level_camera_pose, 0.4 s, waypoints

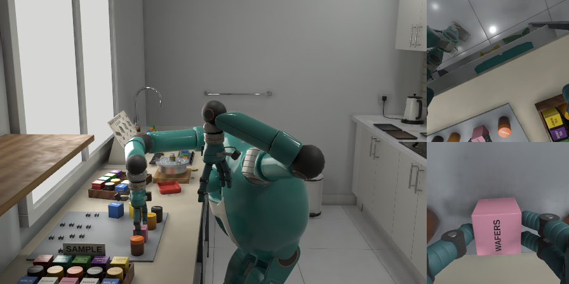R -258 664 1515, 2 100 1, 0 -1 100, 42, tips 0 -30 146, 12 29 147, -12 29 147. L 4 450 1307, 1 100 0, -50 0 -86, 126, tips 0 75 145, 12 -74 147, -12 -74 147. Base. Camera 722, 0 23 97, 100 0 0
R436666629502600501500499600042t500500500i500500500m500500500 L501612577501600500450500414126t500500500i500500500m500500500 B500500500

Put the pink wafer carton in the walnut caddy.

R435661629502600501501499600025t500510497i500493498m500493498
